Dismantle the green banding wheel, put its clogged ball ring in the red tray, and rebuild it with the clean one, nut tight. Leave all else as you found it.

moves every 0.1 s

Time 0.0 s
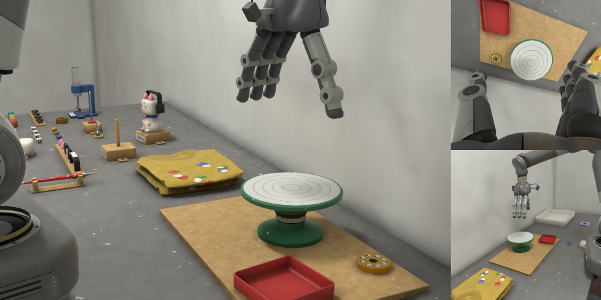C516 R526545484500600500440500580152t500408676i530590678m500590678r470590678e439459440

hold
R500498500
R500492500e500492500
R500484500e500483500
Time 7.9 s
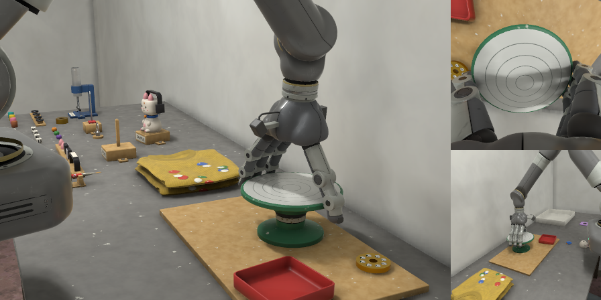C516 R527590493495600507440491580152t500395667i530593677m500597674r470593677e472451453

Rr500485505
Rt500523511m500482507
Ri500484505r500484505
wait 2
R500501500
hold
R500500500
hold
R500499500
hold
R500498500
hold
R500497500t500522510r500486505
hold
R500496500
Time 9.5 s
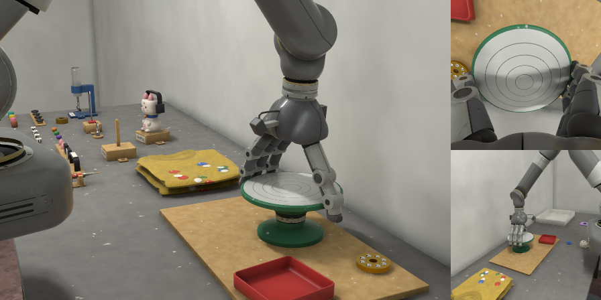C516 R527590493494600507440491580152t500394667i530591677m500596675r470591677e471450453

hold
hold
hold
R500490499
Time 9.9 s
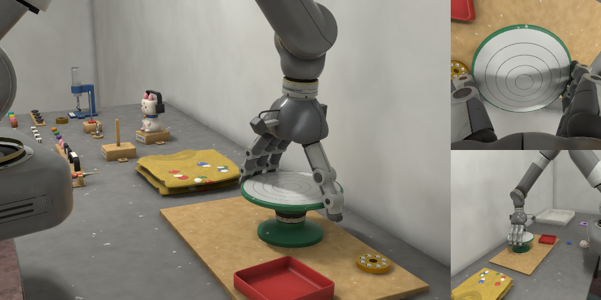C516 R527590493494600507440491580152t500394667i530591677m500596675r470591677e471450453

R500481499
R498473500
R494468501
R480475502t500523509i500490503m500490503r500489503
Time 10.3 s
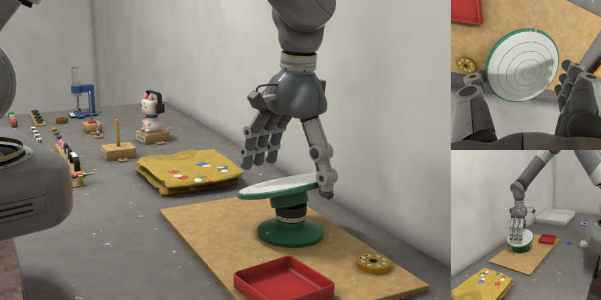C516 R526577493495600507440491580146t500412676i530578681m500581681r470579682e465446450

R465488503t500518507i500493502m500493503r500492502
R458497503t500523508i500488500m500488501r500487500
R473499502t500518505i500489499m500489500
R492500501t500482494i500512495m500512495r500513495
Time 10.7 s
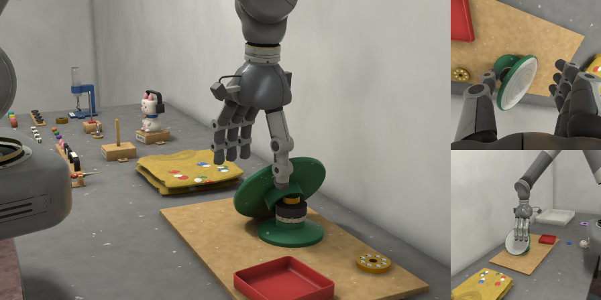C516 R512575494495600507440491580112t500433683i530566682m500568682r470566682e455440448

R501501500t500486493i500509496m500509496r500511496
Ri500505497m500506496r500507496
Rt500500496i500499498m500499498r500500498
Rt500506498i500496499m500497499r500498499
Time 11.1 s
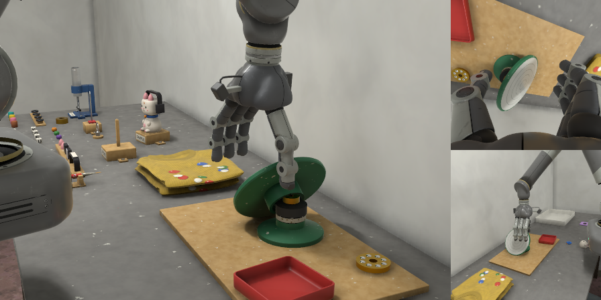C516 R512576494495600507440491580135t500419677i530574678m500577678r470576678e455440448

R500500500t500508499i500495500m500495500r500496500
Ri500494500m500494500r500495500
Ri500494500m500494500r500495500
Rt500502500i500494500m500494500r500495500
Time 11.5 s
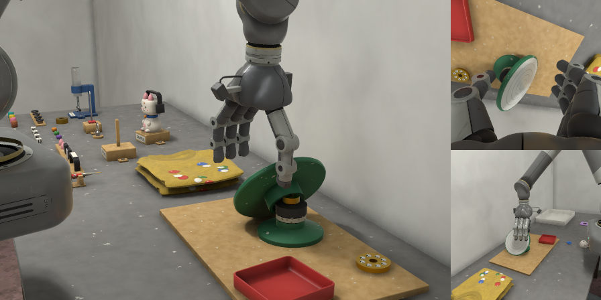C516 R512576494495600507440491580121t500426676i530567678m500571678r470570678e455440448

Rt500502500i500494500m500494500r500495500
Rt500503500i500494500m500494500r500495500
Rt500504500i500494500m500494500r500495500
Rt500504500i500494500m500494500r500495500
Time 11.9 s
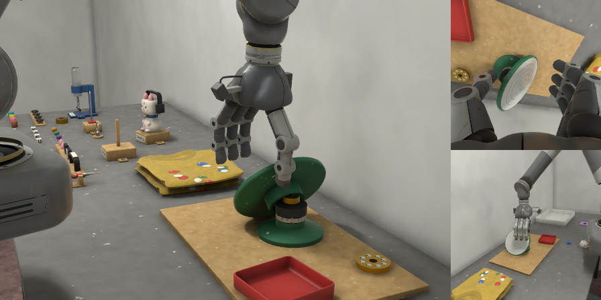C516 R512576494495600507440491580111t500429676i530560678m500564678r470565678e455440448

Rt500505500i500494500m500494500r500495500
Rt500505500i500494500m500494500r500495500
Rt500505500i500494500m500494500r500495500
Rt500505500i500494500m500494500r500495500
